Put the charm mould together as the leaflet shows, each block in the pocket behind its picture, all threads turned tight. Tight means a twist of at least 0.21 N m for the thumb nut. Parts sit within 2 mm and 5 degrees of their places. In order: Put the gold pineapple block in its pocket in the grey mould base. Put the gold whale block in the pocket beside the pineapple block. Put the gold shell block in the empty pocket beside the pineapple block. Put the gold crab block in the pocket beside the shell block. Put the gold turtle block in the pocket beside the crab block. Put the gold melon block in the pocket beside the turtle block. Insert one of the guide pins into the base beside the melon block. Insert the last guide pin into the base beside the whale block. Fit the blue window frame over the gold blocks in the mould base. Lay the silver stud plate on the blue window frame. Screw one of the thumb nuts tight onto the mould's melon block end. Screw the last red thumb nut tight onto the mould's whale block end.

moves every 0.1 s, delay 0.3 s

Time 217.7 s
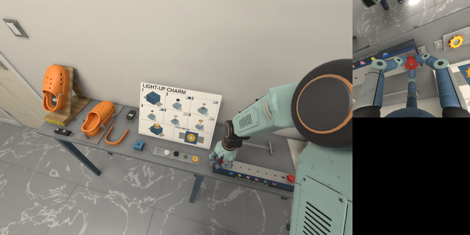C549 R552669329499600500468500595024t500481645i519507646m483513646e554533283

R501499500500560500500i476500490m512483491
R501499500500559500500i475503490m510481491
R501499500500550500500
R501499500500539500500t501513494i473505490m508478492
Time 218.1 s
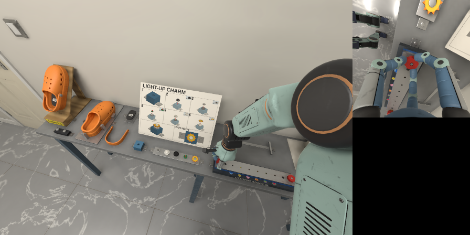C549 R552669329500600501563500578025t500481646i521503646m486515645e554533283

R501499500500527500500t501514494i473506489m507477491
R501499499499518499500t501515493i476501489m505475491
R500499497499513499500t501515493i479502491m506474491
R500499496500512500500
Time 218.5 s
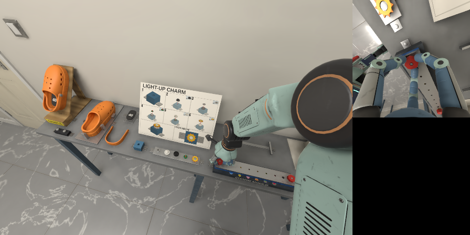C549 R552669330500600501596500527025t500479646i518506646m488517645e553533283

R500499496500512500500
R500500499500497500500
Rt501516493i479505492
hold
